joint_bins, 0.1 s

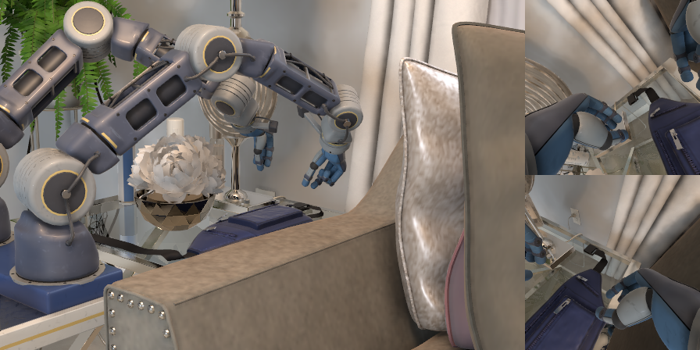R joints 20 48 0 71 39 57 -26, 803 -222 119, -29 52 -80, 94 3 -33, 10, tips 12 23 104, 13 55 105, 5 37 62, -8 34 55. L joints 0 45 48 89 -89 61 100, 785 -101 148, 14 6 -99, -95 -29 -15, 12, tips 13 -27 105, 18 -52 106, 3 -52 105, -11 -52 102. Torso joints 243. Camera -663 -1345 554, 74 64 -22, 65 -76 1

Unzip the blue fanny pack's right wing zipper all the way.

124 137 128 115 127 129 134 31 128 128 128 128 128 128 128 128 128 128 128 128 122 138 123 116 124 128 129 37 128 128 128 128 128 128 128 128 128 128 128 128 128
